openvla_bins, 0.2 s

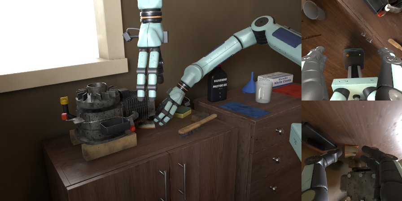R 36 84 1283, -62 77 11, 15 26 -95, 56, tips 0 -40 177, 15 38 178, -15 38 178. L 10 -45 776, 5 95 30, 22 -31 93, 152, tips 0 92 177, 15 -91 178, -15 -91 178. Camera 513, -5 -95 -30

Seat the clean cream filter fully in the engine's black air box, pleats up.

121 131 129 128 128 128 85 128 130 128 128 126 128 128 125 128 128 128 128 128 128 128 255 128 128 128 128 128 128 128 128 128
